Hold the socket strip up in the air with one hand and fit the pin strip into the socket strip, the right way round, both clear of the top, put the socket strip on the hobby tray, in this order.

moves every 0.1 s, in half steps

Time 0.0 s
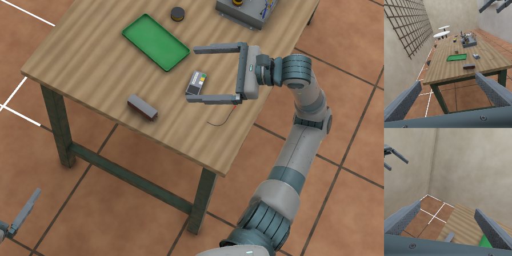C563 R528830455409537516513490599128e621883452 L421852389535533588590512459128e422903296

R502498496500500500460 L502498496500500500460
R504506502496504498460 L506500501500500500460
R511520509491510496460 L516504509501502503460
R523546523483524490460 L533510523502502505460
R537574540472540483460 L553518539500504509476
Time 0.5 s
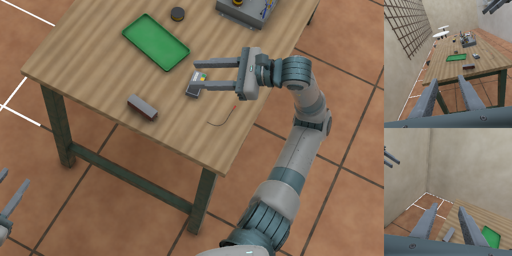C563 R530835458411542521520495598040e622884451 L424853392535533587590514458044e423904297

R550598555465558476478 L573524552501506512500
R559612565460570472500 L586532564500508515500
R564616572461580470500 L596534571502508516500
R566614577466586468500 L597536573502508516500
R567608580472592468500 L599536572504508517500
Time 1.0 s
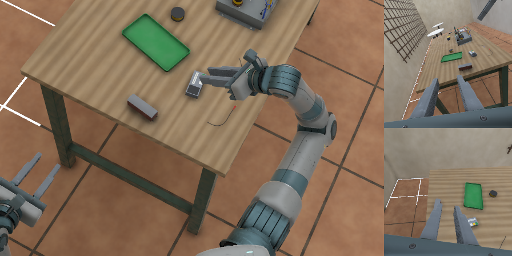C563 R542858473440566545567510574028e625886448 L442860406536537586586523454044e429907306

R568602578481594468500 L599534572504510517500
R566596568489592471500 L594534570502510516500
R563590556493586475500e525440502 L587530565502508514500
R558584543498578479500e530428500 L579528559501508513500
R550574531503566484500e529424499 L569524548501506512500
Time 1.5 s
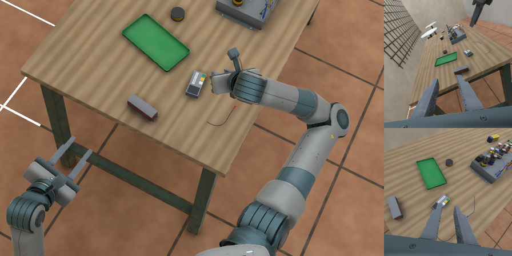C563 R554878486488577563598499520028e631876448 L460867421537540584579533449044e438910316

R543564521506556487500e516432503 L558518541500506509500
R537556516507550490500e508436508 L551516533501504507500
R536554513506546492500e500434509 L546516534501504507500
R534552513508544492500e497440512 L545514531501504507500
R531550514509540495500e488452512 L544514530501504507500
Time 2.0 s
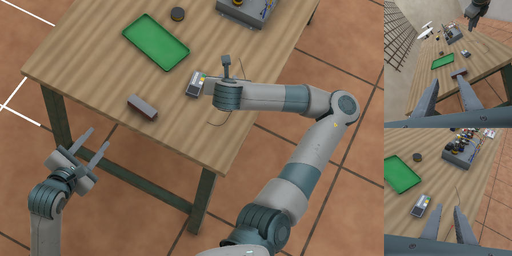C563 R562891490516574566599492485028e633863449 L470870429538542583576538447044e443910321

R531548514509538495500e487460514 L542514529501504507500
R530548516510536498500e485466513 L540514528501504507500
R533550515510536498500e482468516 L540512528502504505500
R537566521512540499500e479478513 L554518537503506508500
R545586531515544500500e476488514 L573524552501508512500
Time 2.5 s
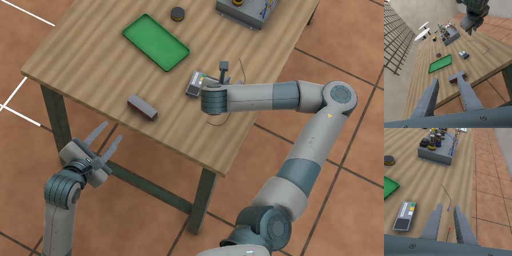C563 R568902494535569564590493458028e630856452 L479874436539543582572542444044e448910326

R545598537515540505500e483500510 L591532566502508514500
R542598538513530506500e491510505 L599534574502510516500e537480545
R531578529508518506500 L600536575502510516500e530474542
R520556520 L599534572502510516500e514458539
R512536512503504503500 L593532567502510514500e515458540
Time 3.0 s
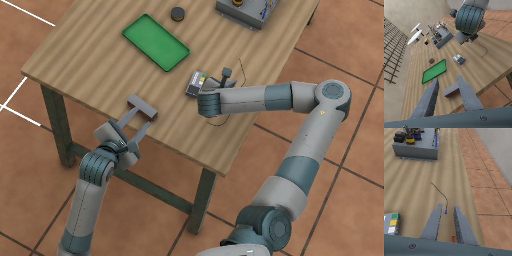C563 R575920501544565561582499442028e628857453 L499882452539546579563550440044e455906335

R507516505 L584530563503508512500e516458538
L568522550504508511500e512462532
L548516534e505466524
L529508519502502505500e500476515
hold
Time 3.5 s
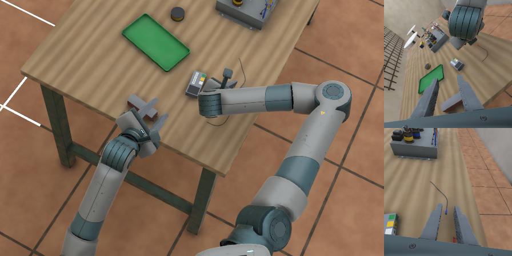C563 R576921502544565562582500442028e629857453 L511886461539548579557554438044e456899341

hold
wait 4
R500496496 L501496494
R501494494
hold
hold
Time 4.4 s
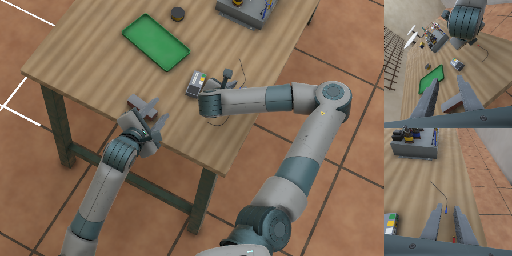C563 R576921502544566562582500442028e629858452 L511886461539548579557555438044e456899341

hold
R503502503500500500485
R506508507
R508516512502500501500
R509522515
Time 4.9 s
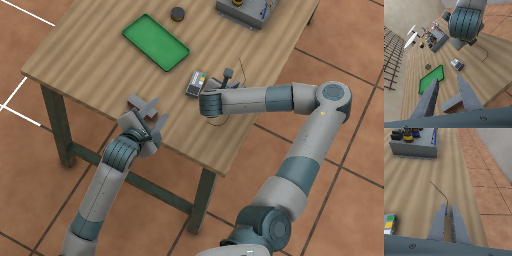C563 R577923503544565562582500442013e629858452 L511886461539548579557555438044e456899341

R507522514
R505520509
R502516501
R501512498
R501508498
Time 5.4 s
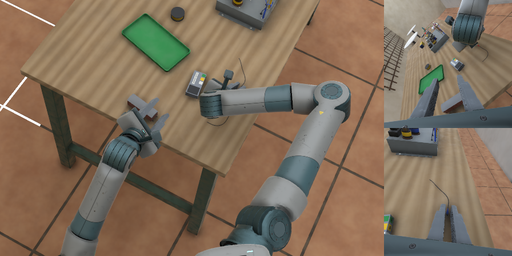C563 R577926505544565562582500442013e628858453 L511886461539548579557555438044e456899341

hold
R501506498
hold
hold
R501502498
R503500499
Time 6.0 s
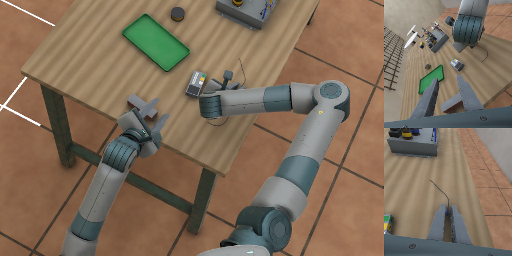C563 R577926505544565562582500442013e628857453 L511886461539548579557555438044e456899341

hold
hold
R501500498
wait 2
R501500498499500502487
hold
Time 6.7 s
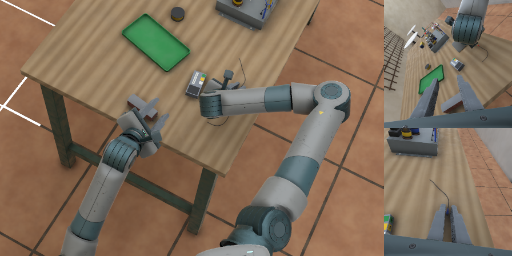C563 R577926505544565562582500442012e628858453 L511886461539548579557555438044e456898341

hold
hold
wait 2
R501492498
R501484498
R497466497497496501500
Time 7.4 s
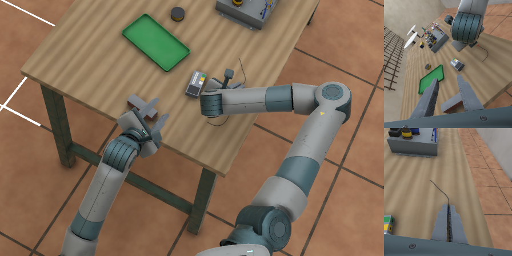C563 R577926505543566562582500442005e629858452 L511886461539548579557555438044e456899341

R492452492492492503500
R478446486480480506500e528538477
R463446479469468510500e528542475
R445452471458454516500
R433456464450442519500
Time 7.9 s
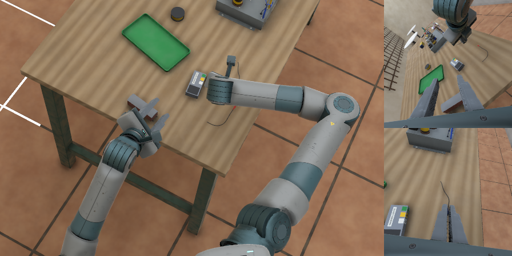C563 R570916502527579554591496460005e635865448 L511886461539548579557555438044e456899341

R426458459447432525500
R421458456450426530500
R422456455454424534500
R420454454457422538500
R420452454463422540500
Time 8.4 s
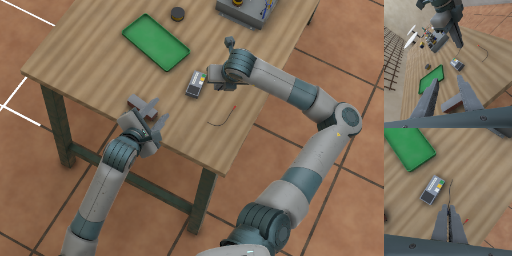C563 R555908493486595526599511511005e637872444 L511886461539548579557555438044e456899341

R421450452467422545500
R421446452474422550500e499514497
R421444450478424556500
R423442451481426559500
R425440452485428563500
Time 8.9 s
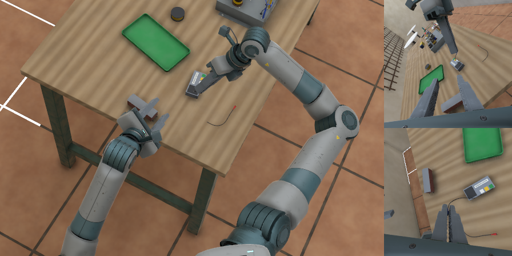C563 R538897483448585490569549553005e636875444 L511886461539548579557555438044e456898341

R427440453488432567500
R429438453492436568500
R430446456495446566500
R433456458498456558500
R440474463499470543500
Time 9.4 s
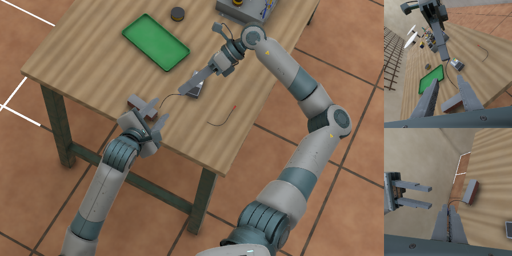C563 R524887474427555460516571568005e632879446 L511886461539548579557555438044e456898341

R450490469499482528500
R462500477500490515500
R474504484
hold
R494500493
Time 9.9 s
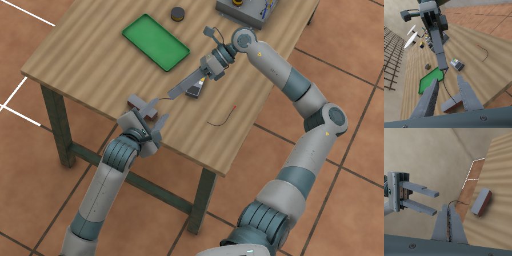C563 R517887471424548455505572569005e630879448 L511886461539548579557555438044e456898341

hold
hold
hold
hold
hold
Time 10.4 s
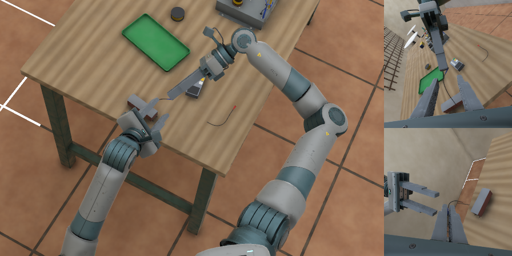C563 R517887471424548455505572569005e630879448 L511886461539548579557555438044e456898341

hold
hold
hold
hold
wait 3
L505502504
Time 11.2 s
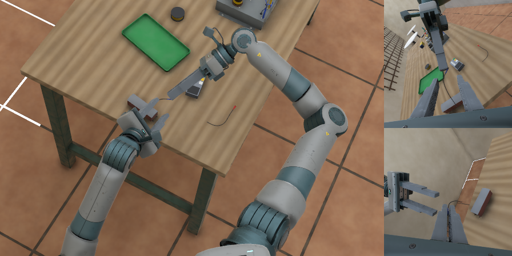C563 R517887471424548455505572569005e630879448 L511886461539548579557555438044e456899341

L510508513
L518516523500502500500
L523520532e518486519
L523520532e510478517
L518516528e504476515
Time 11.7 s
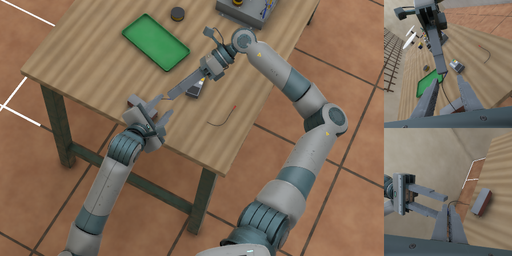C563 R517887471424548455505572569005e630879448 L515890467540548578556554438044e459897343

L512512518e504484511
L507504510
L503502503
hold
hold
hold
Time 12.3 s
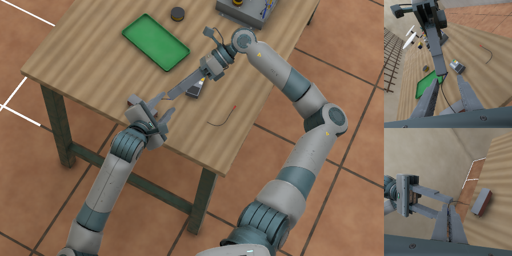C563 R517887471424548455505572569005e630879448 L516891469540548578556554438044e459895345

L502498496500500500460
L502498496500500500460
L502498496500500500468
hold
hold
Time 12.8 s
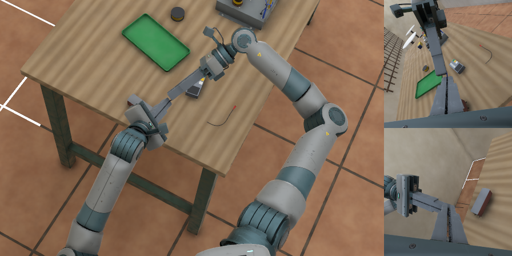C563 R517887471424548455505572569005e630879448 L516892469540548578556554438002e459895344

hold
hold
hold
hold
hold
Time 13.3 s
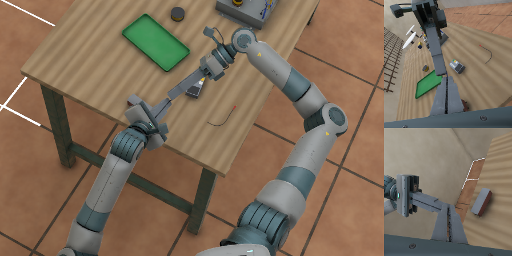C563 R517887471424548455505572569005e630879448 L516892469540548578556554438002e459895345

hold
hold
hold
hold
R500498496500500500521
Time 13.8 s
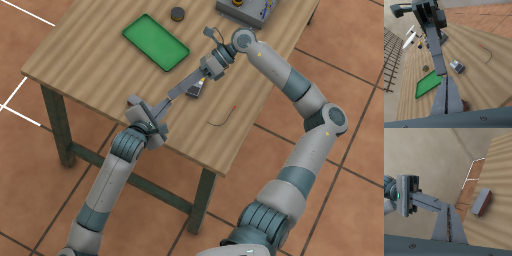C563 R517887471424548455505572569005e630879448 L516892469540548578556554438002e459895345

hold
hold
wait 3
R503496499
R506494501
R517488505
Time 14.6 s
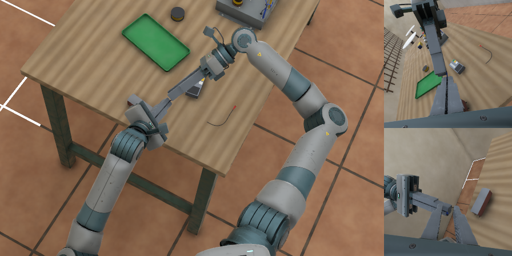C563 R517887471424548455505572569026e630879448 L516891469540548578556554438002e459895345

R530482511
R537478514
R536478513
R525484509
R514490504
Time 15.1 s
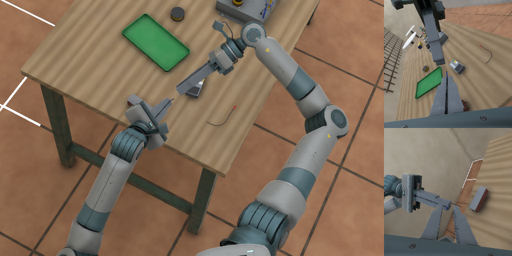C563 R524884474424548455505572569026e631880447 L516891469540548578556554438002e459895345

hold
hold
hold
R505500498501504494500
R511504500501510487500
R522514501503522473500
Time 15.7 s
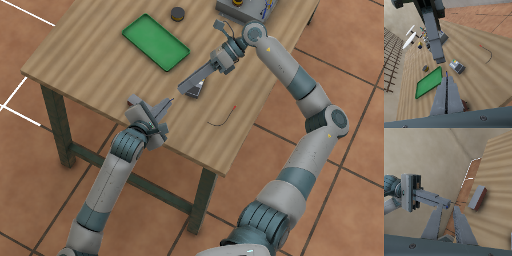C563 R524884475425550457509572569026e631880447 L516892469540548578556554438002e459895345

R533526504503532460500
R546536505504546445500
R555542509508556438500 L499496497502500501500
R561544510511564435500 L498494499503504508500
R565542511515570437500 L498494499507510518500
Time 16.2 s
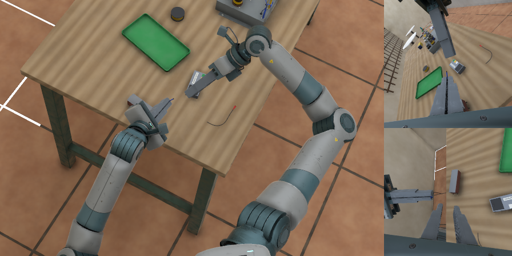C563 R533891476438576482554558561026e636878444 L516891469540548578555555438002e459895345

R567540512518574440500 L495490502514520537500
R569536513521576443500 L494488504521530551500
R571534514525578448500 L490484507525536561500
R571532514530578452500 L490484507525538561500e475434511
R571530512536580459500 L491486505519530552500
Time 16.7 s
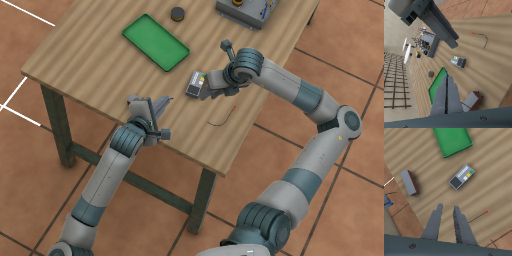C563 R547900479474594520594521525026e638873444 L514889470538551577520577439002e455886346

R572528510540580463500 L495490502514522537500
R570526509546578466500 L498494499508512521500
R568522508546574470500
R552514506538556478500
R534508502528536486500
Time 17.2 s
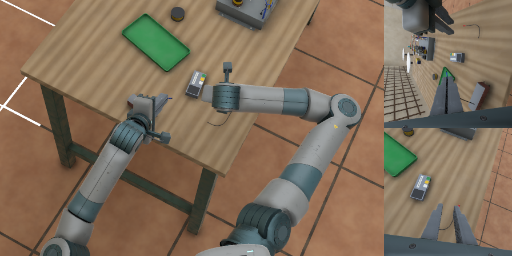C563 R561906482514585551597498475026e634865448 L513888471537552577501582443002e453881347

R522504499518522493500
R516504498513514495500 L502496496
R514504498511514496500
R513504499511512496500
R513504499511512496500
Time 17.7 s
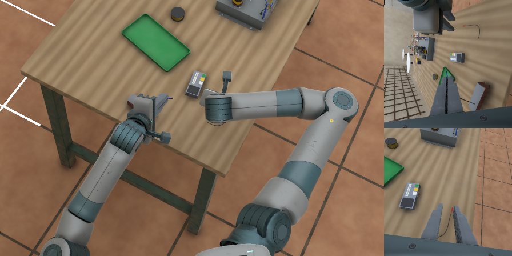C563 R565907482525578557593498462026e632861450 L514888471537552577501582443002e453881347

R515502500511514494500e491474511
R515502500511514494500e487466514
R517510501513516495500e483464514
R524532506518518495500
R526546509519520495500
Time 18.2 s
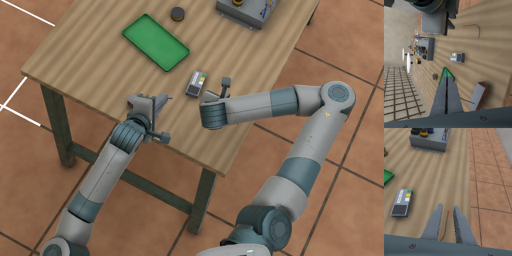C563 R568910483534572561588498453026e629856452 L514888471537552577501582443002e453880346

R524556510515514496500
R517552510508508497500
R512542507
R507528505
R504514502
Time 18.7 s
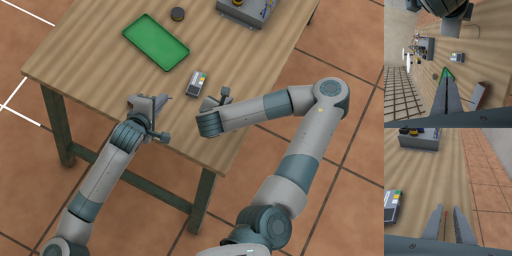C563 R572920486540567563585500447026e627855454 L514888471537552577501582443002e453880346

hold
hold
hold
R504502502502500501487
R506508507
R508518512e509512495
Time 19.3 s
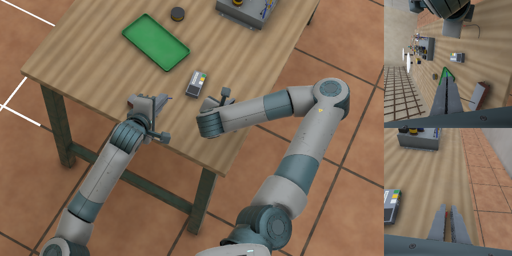C563 R572921487539567563585500447013e627855453 L514888471537552577501582443002e453880346

R510524513
R507524510
R505518504
R503512499
R502508496
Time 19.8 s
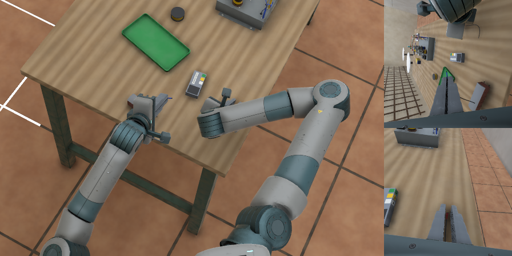C563 R573926489540567563585500447013e628857453 L514888471537552577501582443002e453881347

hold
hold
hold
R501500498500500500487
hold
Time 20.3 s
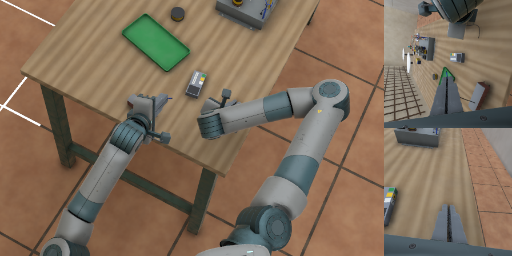C563 R573927489540566564585500447004e627857453 L514888471537552577501582443002e453881347

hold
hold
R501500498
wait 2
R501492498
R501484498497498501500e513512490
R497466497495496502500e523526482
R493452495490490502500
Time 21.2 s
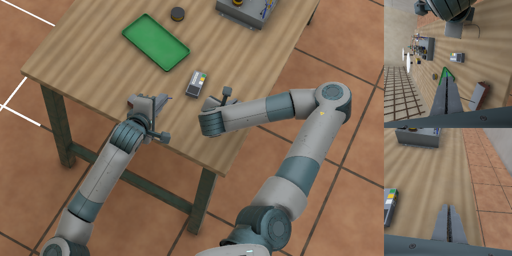C563 R573924489539568563585500448004e629858452 L514888471537552577501582443002e453881347

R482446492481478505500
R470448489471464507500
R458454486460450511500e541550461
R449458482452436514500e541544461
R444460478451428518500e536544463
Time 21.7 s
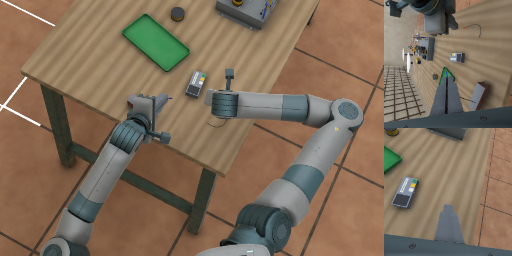C563 R566915486516584551597495477000e638868445 L514888471537552577501582443002e453881347

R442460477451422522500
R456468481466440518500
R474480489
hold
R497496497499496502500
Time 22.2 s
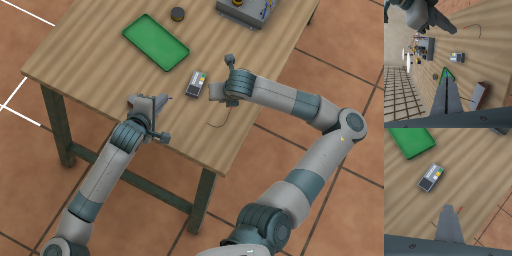C563 R559910484494593536600503509000e641874441 L514888471537552577501582443002e453881347

hold
hold
R501498498502502501526
R505500498505508498500
R513504501513516495500
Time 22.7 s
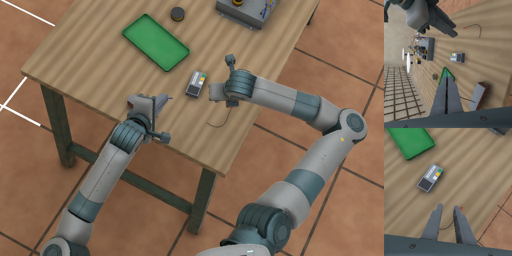C563 R559910484495593537600502507026e641874441 L514888471537552577501582443002e453881347

R525512502528530491500
R535518505541544487500
R540522504551552488500
R541524505556554487500
R536528503550546491500
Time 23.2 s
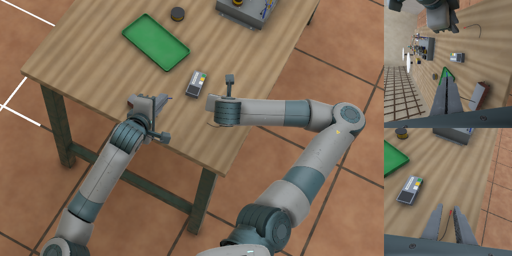C563 R567915485518577561597497475026e639871443 L513888471537552577501582443002e453881347

R530532502540534494500
R518530499525520498500
R512526499
R503514497504504500500
hold
